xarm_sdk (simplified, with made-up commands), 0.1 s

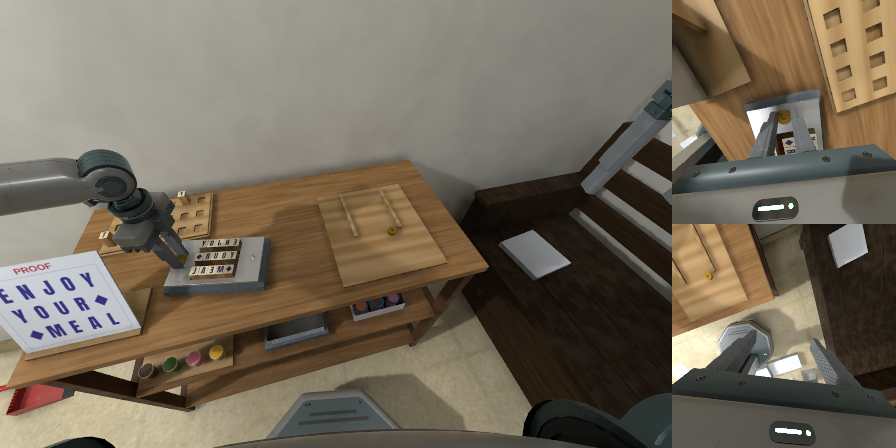R 389 -471 333, 0 0 -100, -29 -96 0, 100. L 499 362 54, 0 0 -100, 100 -4 0, 25. Base. Camera 131 -6 587, 65 -4 -76, -6 -100 0
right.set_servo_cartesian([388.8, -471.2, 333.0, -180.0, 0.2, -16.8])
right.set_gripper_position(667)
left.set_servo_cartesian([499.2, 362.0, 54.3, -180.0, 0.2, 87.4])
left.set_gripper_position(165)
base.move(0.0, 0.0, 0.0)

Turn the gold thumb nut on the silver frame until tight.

right.set_servo_cartesian([389.0, -471.1, 333.1, -179.9, 0.2, -16.8])
left.set_servo_cartesian([500.3, 363.0, 54.6, -179.9, 0.0, 64.4])
left.set_gripper_position(0)
